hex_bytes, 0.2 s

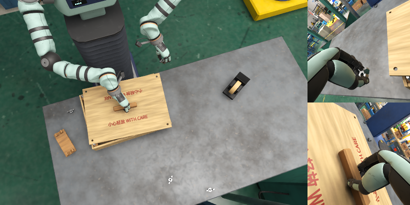R -137 1130 346, -5 100 -8, 61 -3 -79, 16, tips 16 26 104, 16 57 106, 3 52 104. L 54 1036 561, 0 100 0, -78 0 63, 10, tips 13 -28 105, 18 -51 105, 4 -50 105. Base. Camera 2091, 1 95 31, 100 -1 0

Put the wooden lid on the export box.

8077FE817800800800FE2841744876805897860800828808800800800800800800FFF800800800800800800800800800800800800
